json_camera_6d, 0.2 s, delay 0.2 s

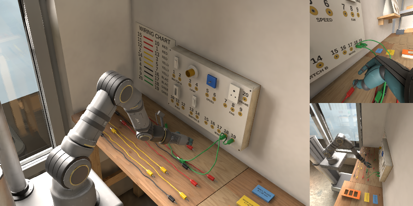R 134 147 1374, 42 11 90, 84 33 -43, 10, tips 13 23 105, 13 55 106, 5 37 63. Base. Camera 993, 0 -82 -57
{"arm": {"position": [0.134, 0.147, 1.374], "rotation": [0.343, -0.938, -0.044, 0.840, 0.328, -0.432], "gripper": 0.010, "thumb": [0.013, 0.023, 0.105], "index": [0.013, 0.055, 0.106], "middle": [0.005, 0.037, 0.063]}, "base": [0.000, 0.000, 0.000]}

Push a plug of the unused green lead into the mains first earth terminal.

{"arm": {"position": [0.198, 0.146, 1.294], "rotation": [0.463, -0.878, -0.119, 0.658, 0.431, -0.617], "gripper": 0.010, "thumb": [0.013, 0.023, 0.105], "index": [0.013, 0.055, 0.105], "middle": [0.005, 0.037, 0.063]}, "base": [0.000, 0.000, 0.000]}
